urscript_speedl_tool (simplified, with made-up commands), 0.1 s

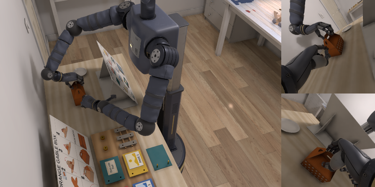R -423 1167 1255, 24 97 8, 81 -24 54, 45, tips 16 16 125, 21 77 126, 4 76 125, -12 77 122, -28 76 110. L -333 1212 1113, -32 91 28, 68 42 -60, 0, tips 32 -78 94, 29 -110 121, 5 -40 64, -10 -37 59, -22 -37 54. Base. Camera 1271, -1 71 71, 100 1 0

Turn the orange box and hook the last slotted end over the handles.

right: speedl(in_tool([-0.010, 0.026, -0.112, 0.00, 0.00, 0.00]), a=5)
right: rq_move(70)
right: set_thumb([0.000, 0.000, 0.000])
right: set_index([0.000, 0.000, 0.000])
right: set_middle([0.000, 0.000, 0.000])
right: set_ring([0.000, 0.027, 0.003])
right: set_little([0.016, -0.008, 0.001])
left: speedl(in_tool([-0.021, 0.021, -0.103, 0.00, 0.00, 0.00]), a=5)
left: rq_move(255)
left: set_thumb([0.000, 0.000, 0.000])
left: set_index([0.000, 0.000, 0.000])
left: set_middle([0.000, 0.000, 0.000])
left: set_ring([0.000, 0.000, 0.000])
left: set_little([0.000, 0.000, 0.000])
set_base([0.000, 0.000, 0.00])
